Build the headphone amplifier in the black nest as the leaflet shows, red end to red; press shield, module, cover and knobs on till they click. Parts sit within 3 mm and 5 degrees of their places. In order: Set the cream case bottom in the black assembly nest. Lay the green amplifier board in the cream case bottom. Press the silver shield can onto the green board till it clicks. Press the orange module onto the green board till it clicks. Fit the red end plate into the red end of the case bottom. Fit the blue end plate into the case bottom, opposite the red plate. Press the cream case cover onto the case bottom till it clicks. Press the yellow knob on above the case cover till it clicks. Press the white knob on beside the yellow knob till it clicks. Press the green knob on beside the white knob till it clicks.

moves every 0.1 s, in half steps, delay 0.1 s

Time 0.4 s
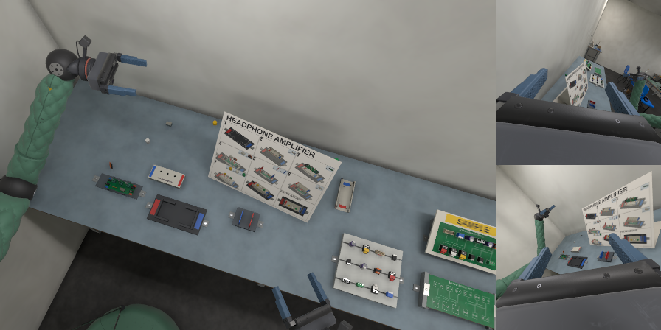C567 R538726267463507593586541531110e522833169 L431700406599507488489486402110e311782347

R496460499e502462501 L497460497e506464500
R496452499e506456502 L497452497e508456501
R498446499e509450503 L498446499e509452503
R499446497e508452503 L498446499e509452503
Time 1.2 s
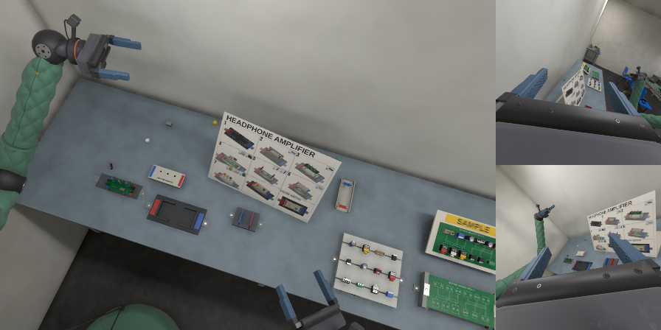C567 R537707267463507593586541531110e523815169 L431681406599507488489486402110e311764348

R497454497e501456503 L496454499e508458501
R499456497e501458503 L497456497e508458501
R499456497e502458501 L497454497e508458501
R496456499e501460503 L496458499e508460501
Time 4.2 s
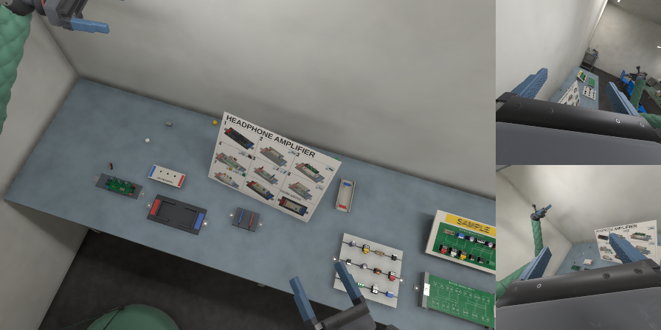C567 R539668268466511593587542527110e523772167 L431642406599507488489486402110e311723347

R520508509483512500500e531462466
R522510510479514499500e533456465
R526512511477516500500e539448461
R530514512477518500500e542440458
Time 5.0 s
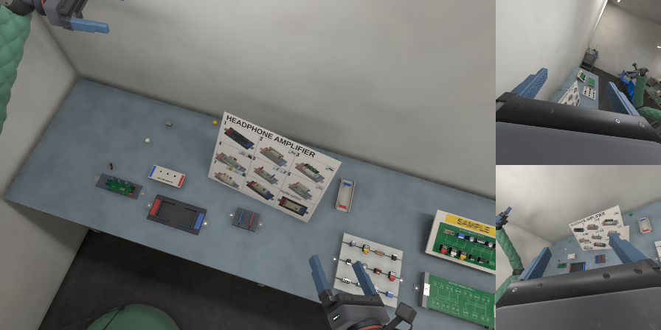C567 R552675274486540591588546493110e537752150 L431641406599507488489486402110e311723347

R536510517474526495500e548412470
R536510519477526494500e548404477
R535508521477526492500e547402480
R534508523480526491500e544402488
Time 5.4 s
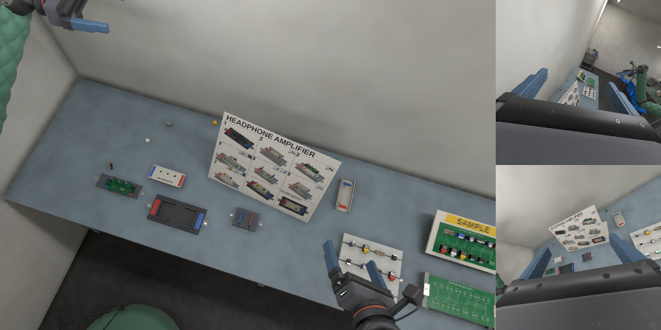C567 R560678278504557582586540468110e546734143 L431641406599507488489486402110e311723347

R533504526481526489500e546398495
R529504527482524490500e544400503
R526502528485522488500e540402508
R522502529488522487500e536404513
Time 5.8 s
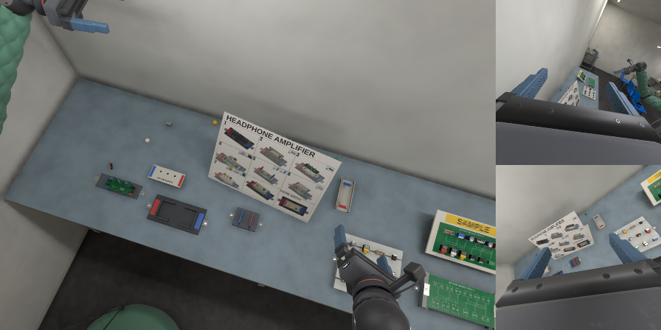C567 R568681284522567571580528448110e555715141 L431642406599507488489486402110e310723347

R519500530488520485500e534406523
R517500531490518486500e532410530
R512500532492516487500e528414529
R508500532494514487500e525420536
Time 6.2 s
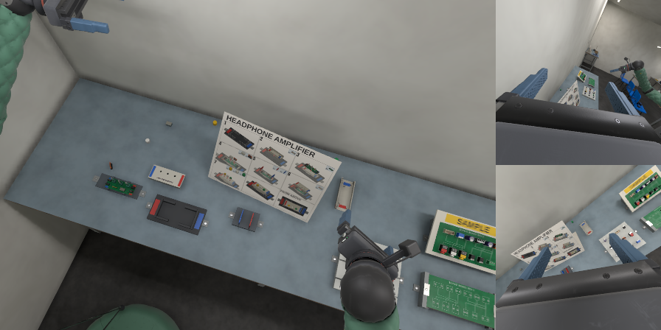C567 R573682291539570560574516434110e561697144 L431641406599507488489486402110e310723347

R504498531496514488500e523428538
R502500530496512488500e521434537
R501500528498508489500
R500500525498506489500
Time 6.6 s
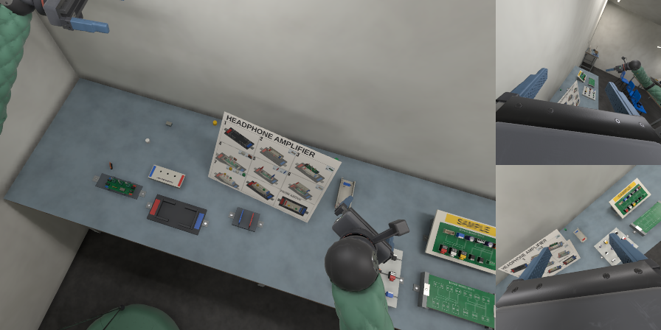C567 R575683299551568553568506427110e566683150 L431641406599507488489486402110e310723347

R499498521499506491500
R496498518500506494500
R495498513499504496500
R495498509499502496500
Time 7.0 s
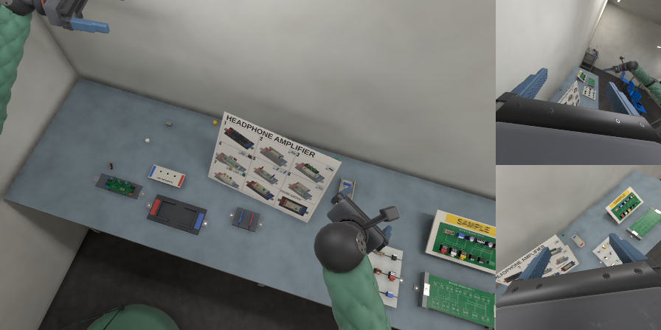C567 R576684304557565549564501424110e568677155 L431642406599507488489486402110e310723347

hold
R496496499
hold
hold
hold
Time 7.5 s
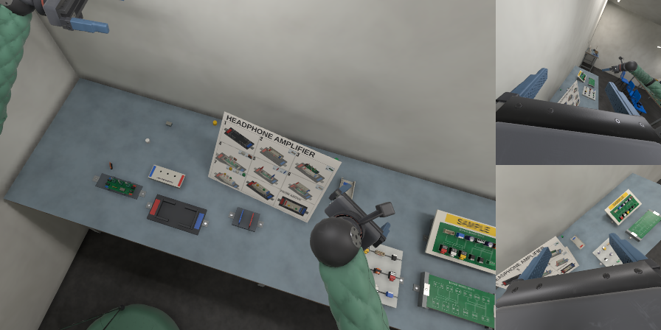C567 R576684305559564549564500423110e568675157 L431641406599507488489486402110e310723347

hold
hold
R494492498
R493492495
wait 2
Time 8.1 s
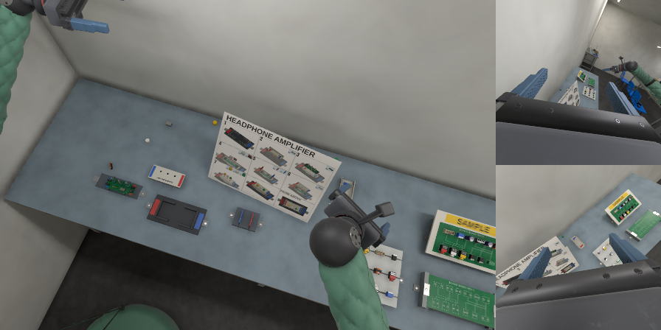C567 R575683305559565549564500423110e568675157 L431642406599507488489486402110e310723347

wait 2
R496498499500498500500
R496500501499496502500
R493506502497494503500
R493510502494492504500
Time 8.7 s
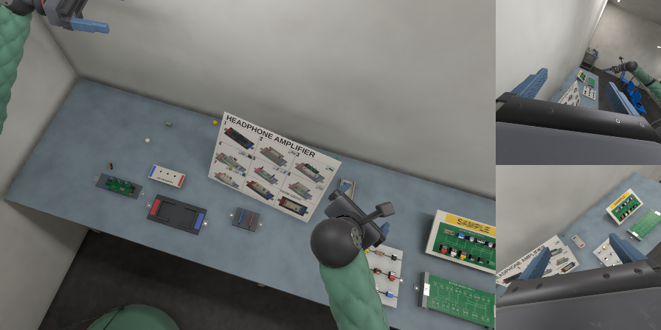C567 R575684305557565550565500424110e568675157 L431641406599507488489486402110e310723347

R490516503494490506500
R488518504494486506500
R487522506493482508500
R485526507492480510500
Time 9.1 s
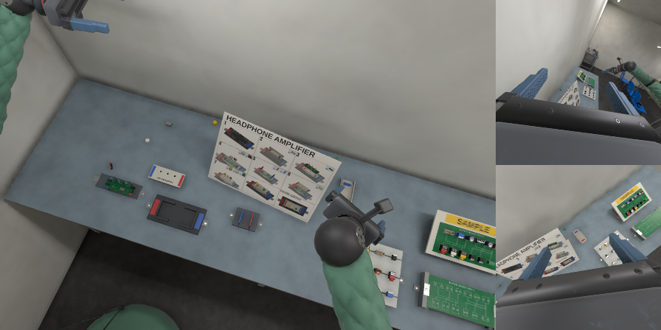C567 R573688307550570551572499430110e568675156 L431642406599507488489486402110e310723347

R482528510493476513500
R477530511495474513500
R475528510495472513500e502502507 Le512496502
R473528512497470516500e502504507
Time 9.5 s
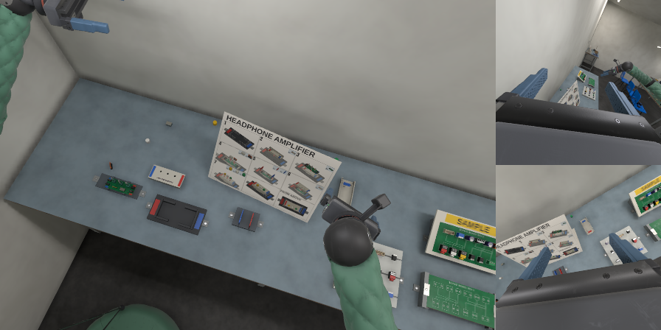C567 R570696309534576555583503444110e568677155 L431641406599507488489486402110e310723347

R471526515500468517500e502504507
R469528517503466516500e502504507
R468522519507466517500e502500511
R467516520510466518500e502500511
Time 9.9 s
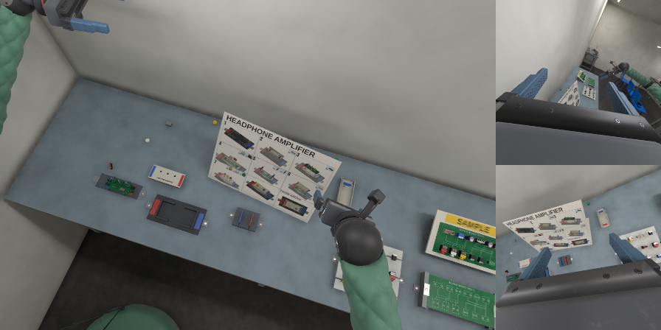C567 R564702313510579561593514466110e567681155 L431641406599507488489486402110e310723347

R469512521515466518500e502498511
R469506523519466517500e502502511
R472504526524470517500e503500510
R477496528528474516500e504498514
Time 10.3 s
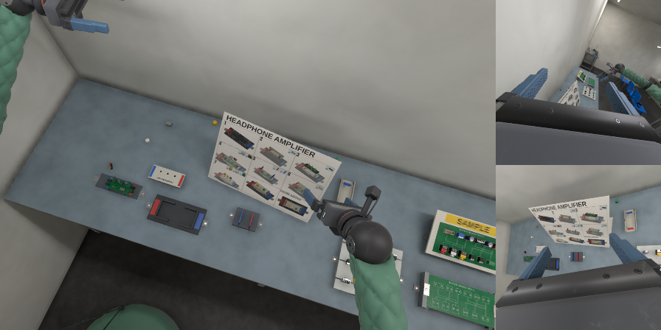C567 R558705319484571569595529492110e567686155 L431641406599507488489486402110e310723347

R483492530530476517500e504500518
R491484533535480516500e504502518
R500482532536486513500e504502518
R508482532538492511500e504504518
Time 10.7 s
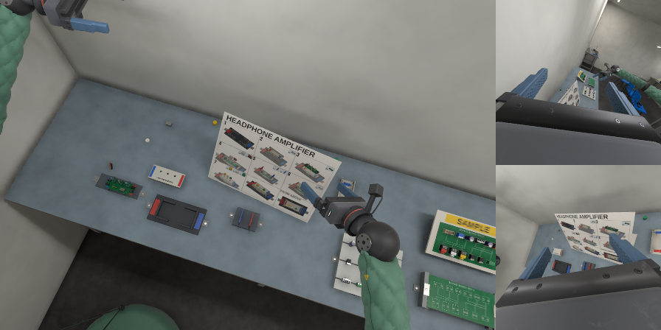C567 R556704326465551579591539515110e566691157 L431642406599507488489486402110e310723347

R519478532539498509500e504506520
R529482533538504507500e503512522
R539486533536510506500e502518524
R548492532534516506500e502524526
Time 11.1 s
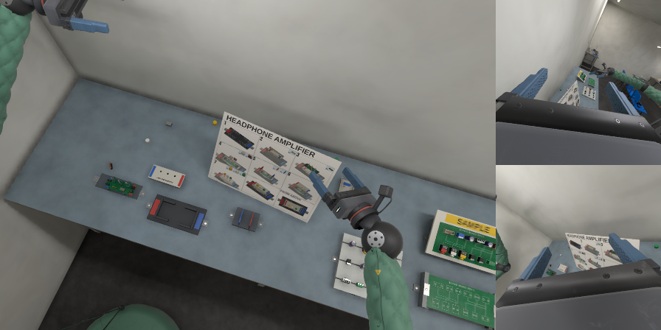C567 R562700335462525589588538526110e566694159 L431641406599507488489486402110e310723347

R558498533531522502500e501528532
R565504531525526500500e501532534
R566512529520528498500e500534536
R573524528515532499500e499536538
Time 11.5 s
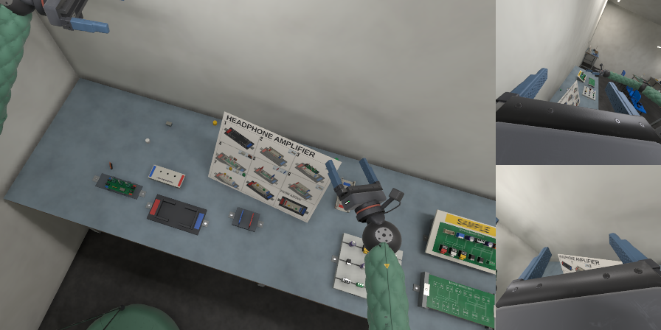C567 R576702343477506597592535519110e567697163 L431642406599507488489486402110e310723347

R574534526510534497500e500532542
R571544523502532494500e500530542
R569554520496532494500e500526542
R564562516489532494500
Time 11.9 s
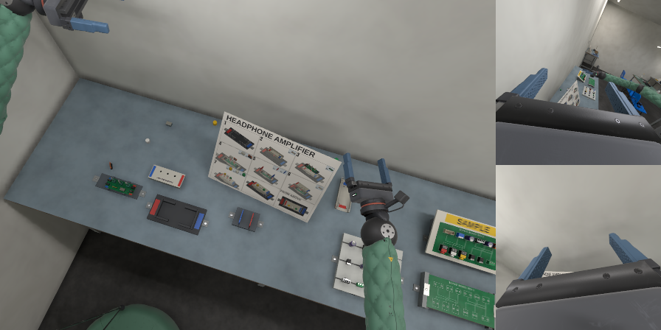C567 R592711349501502600595532498110e567701168 L431642406599507488489486402110e310723347

R557568513485530495500
R551574511480526495500e501520547
R544576509476522496500e501518547
R536580506474518495500e501514547
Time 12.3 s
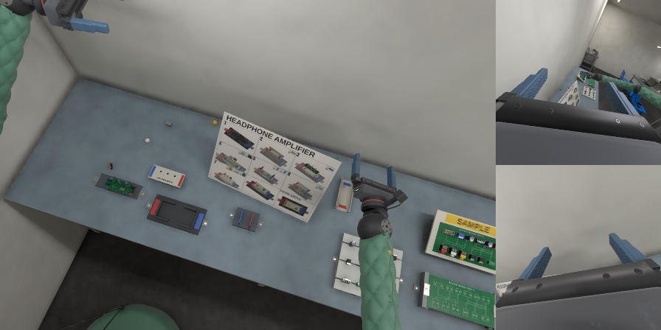C567 R606727353522514597593527476110e567705174 L431642406599507488489486402110e310723347

R527580503472516496500e501510547
R519580500469512498500e501508547
R512576496469508498500e499510544
R506574494469504498500e499510544
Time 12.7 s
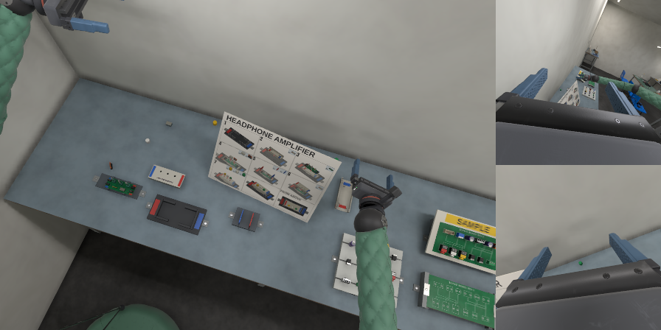C567 R612745354532533589591517461110e567706181 L431642406599507488489486402110e310723347

R502568494468502500500e499508544
R496562492470498500500e499512546
R493556491472496501500
R488552492474494502500
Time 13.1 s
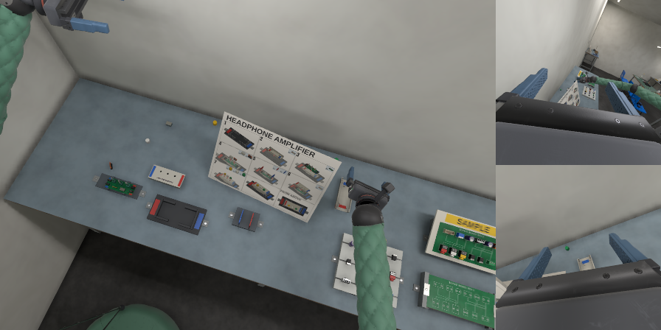C567 R613761353532552579591508459110e567706186 L431641406599507488489486402110e310723347

R486546493476494502500
R486540491478494503500
R486534491480492504500
R486528491482492502500e498508537
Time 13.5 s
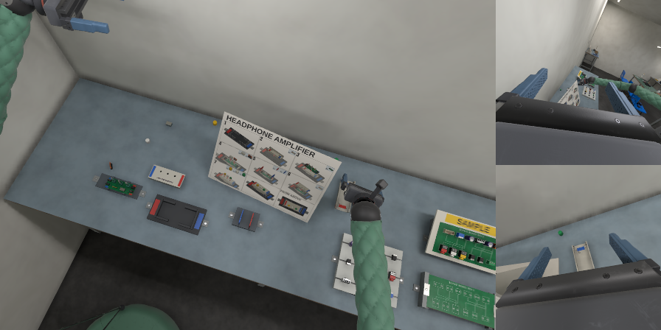C567 R611771352527565571593502462110e567706191 L431642406599507488489486402110e310723347

R486524493484494503500e496506535
R487516493487494502500e496508530
R487514493489494500500e496512530
R491508495493496502500
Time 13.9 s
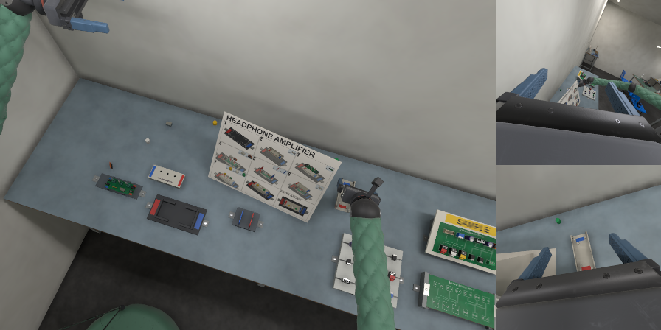C567 R609777350522573564594500467110e568705194 L431642406599507488489486402110e310723347

R491506495495496502500
hold
R496498499
hold
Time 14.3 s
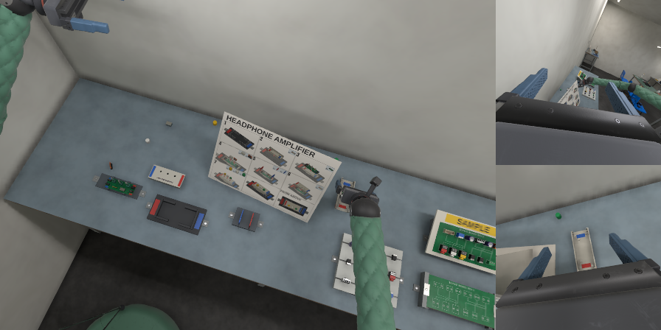C567 R608779350520575563595500469110e568705195 L431641406599507488489486402110e310723347

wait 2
R497512497500500500493
R497534497500500500480
R498556499
R498566499498500499489
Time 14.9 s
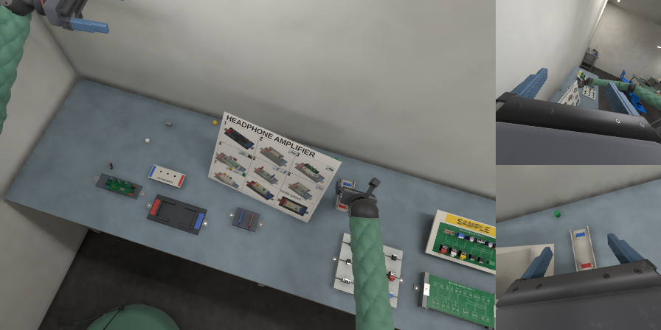C567 R608782350520575563595500469093e567706196 L431641406599507488489486402110e310723347

R499570502
R500562506
R499550508
R499534508
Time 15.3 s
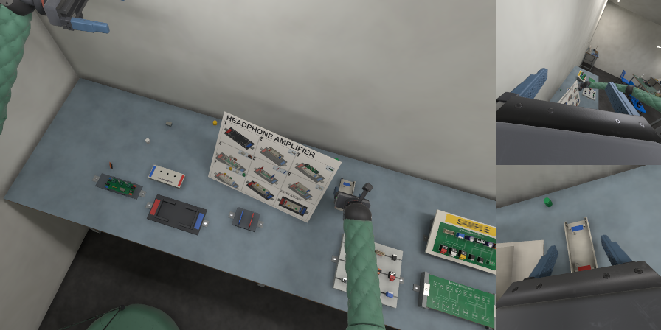C567 R608798351520576562595500469082e565713200 L431642406599507488489486402110e310723347

R501518504
R497508501
hold
R499498497
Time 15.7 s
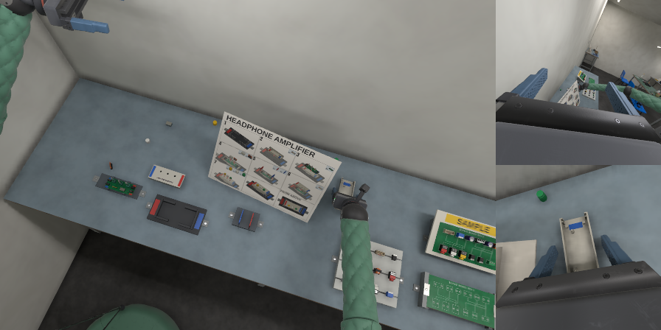C567 R608804353520576562595500469082e563717203 L431641406599507488489486402110e310723347

R499496497501500498462
hold
hold
hold
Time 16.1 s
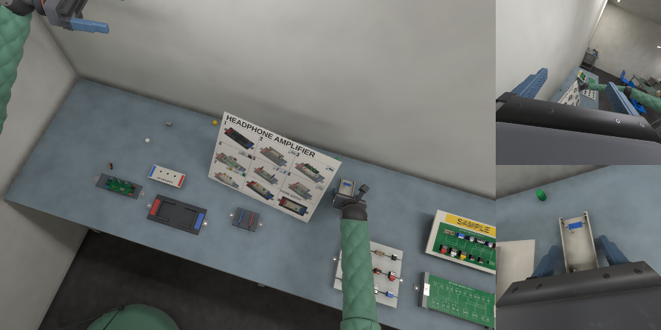C567 R608804353520576562595499469066e563717203 L431641406599507488489486402110e310723347

hold
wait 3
R496478499
R496458499
R498430499
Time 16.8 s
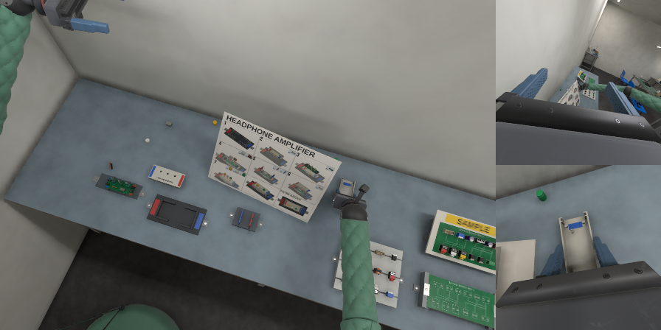C567 R608803353520576562595499469055e563717203 L431642406599507488489486402110e310723347

R496408499
R497392497
R496386499
R498382499
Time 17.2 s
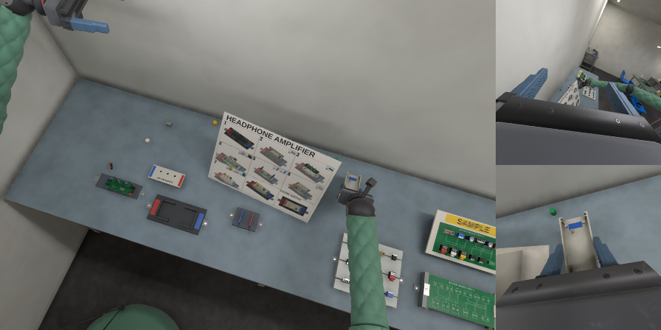C567 R608785352521576562595499469055e566709199 L431641406599507488489486402110e310723347

R498382499
R498382499e508468507
R498382499e507470511
R498378499
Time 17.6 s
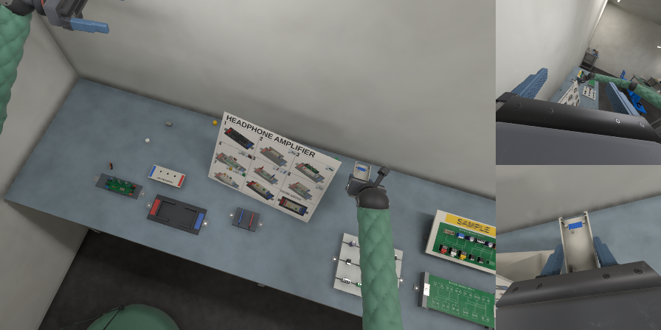C567 R608761353521576562595499469055e569700195 L431642406599507488489486402110e310723347

R496382499
R497384497
R494382498
R485384499502504501500
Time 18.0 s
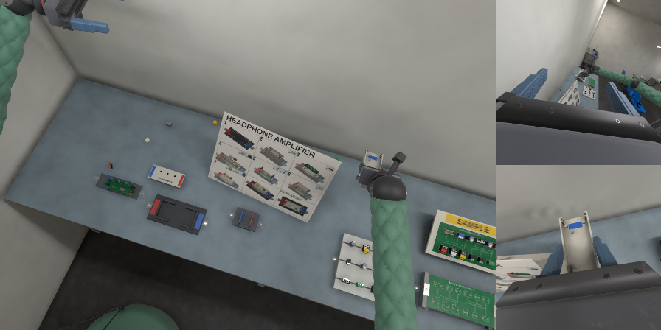C567 R608737352521576562595499469055e570692193 L431641406599507488489486402110e310723347

R470398496500508500500
R438426491500518500500
R408458489500526500500
R393484486500530500500
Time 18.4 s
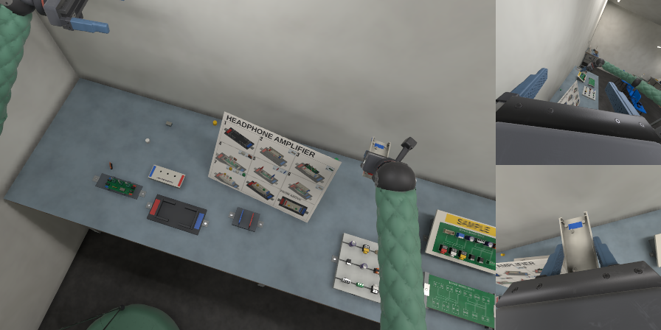C567 R602716352524576561593500463055e571688192 L431642406599507488489486402110e310723347

R388494486500530500500
R388498486500530500500e496518535
R390498487500532500500e496516549
R391498485498532499500e494526555
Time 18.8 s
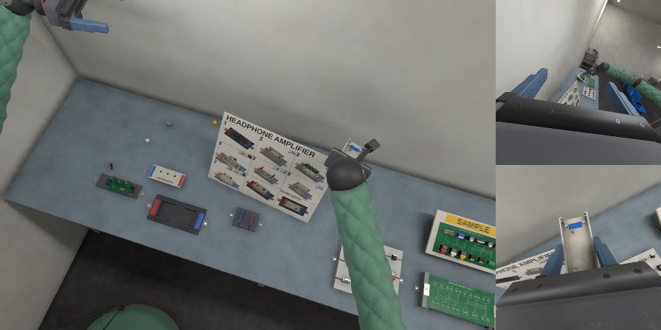C567 R579715349538575554582500443055e571688194 L431641406599507488489486402110e310723347

R386498486498530499500e490536564
R384498485499532502500e486538576
R386498486500532500500e484536583
R387498484498532499500
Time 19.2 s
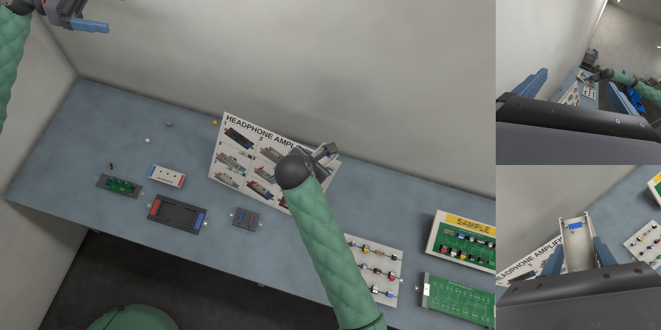C567 R555715346549575544567500425055e570693204 L431642406599507488489486402110e310723347

R387498484498530499500
R384498485497530501500
R389498484497530501500
R411498488498524499500e469522589
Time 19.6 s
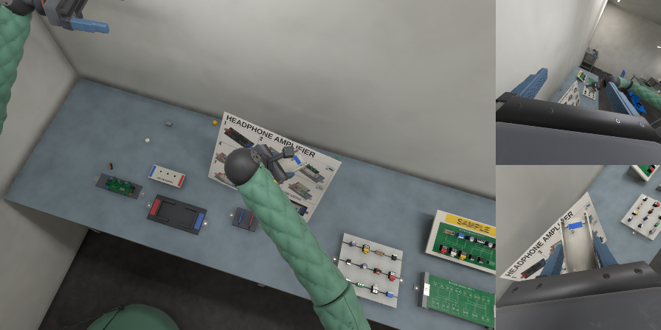C567 R532715343558575532548500412055e565700221 L431642406599507488489486402110e310723347

R438498491498518499500e485490561
R449498493500514500500e493458551
R451498494499512502500e499430546
R452496492499512502500e496418547
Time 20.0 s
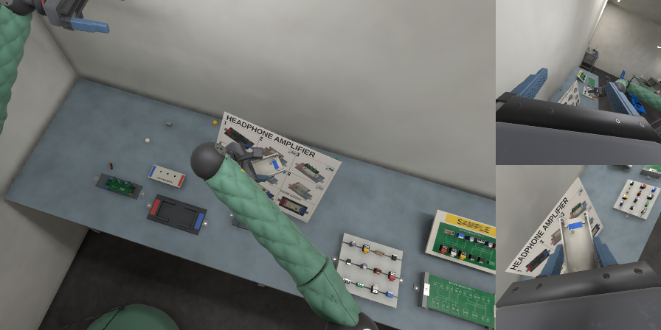C567 R517715341562575522534500406054e562697233 L431642406599507488489486402110e310723347

R450494491499514502500e490414552
R444496491500514500500e484412558
R441498492499514502500e480420559
R439496492499516502500e474426561 Le512498502
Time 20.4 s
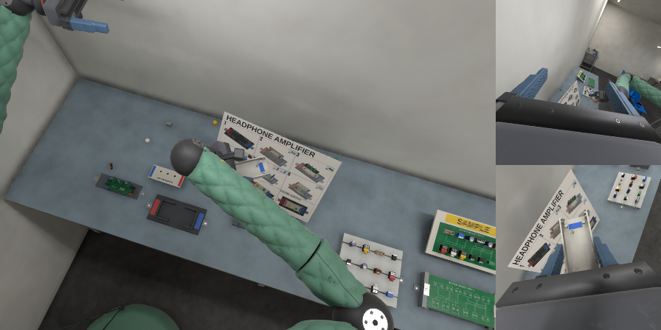C567 R507715340564575516525500403054e561678243 L431641406599507488489486402110e310723347

R426496487499520502500e461416575
R410496485498524499500e444402593
R398494483498528499500e431408601
R385494483500530500500e419418605
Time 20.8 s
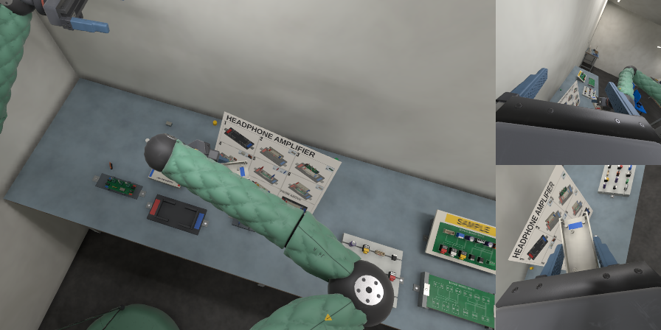C567 R492715338566575507511500401054e554659257 L431641406599507488489486402110e310723347

R383496484499530502500e409420602
R381496482499532502500e401416597
R383500483499532502500e392412590
R391508483499528502500e388416579
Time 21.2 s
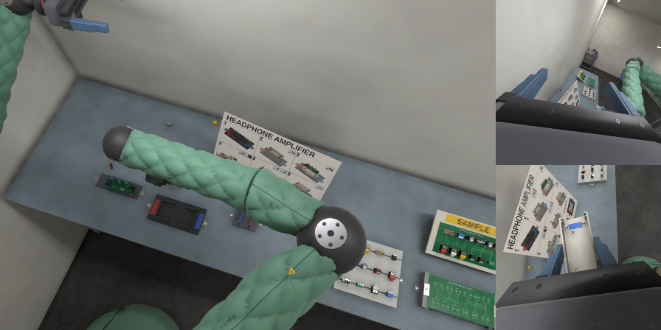C567 R468715334566575492488500401054e536639277 L431642406599507488489486402110e310723347

R412524486499524502500e394430567
R440544490499516502500e416462553
R470554494499508502500e455506539
R491556497e481534529
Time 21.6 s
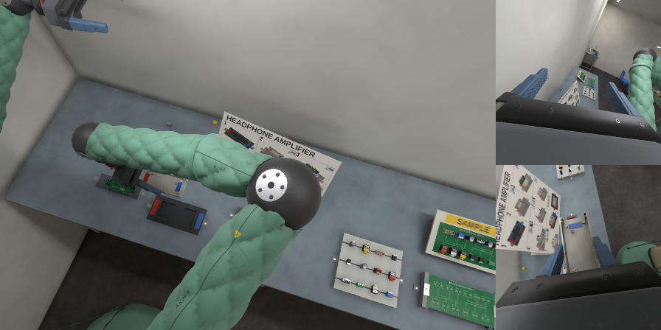C567 R449720332564575480471499404054e515623290 L430641406599507488489486402110e310723347

R501554496501500503500e494544523
R501554496e492544523
R499538496
R499516497
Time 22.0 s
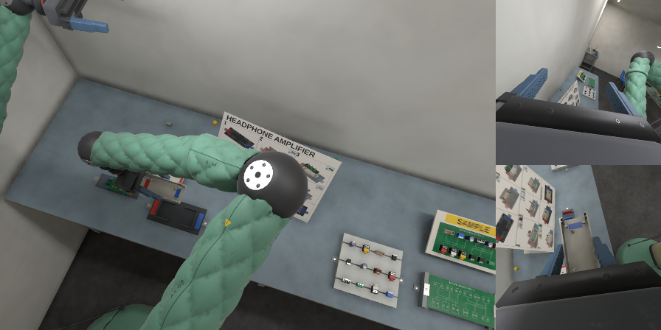C567 R448733332563575479469499405054e512629294 L431642406599507488489486402110e310723347

hold
hold
hold
hold
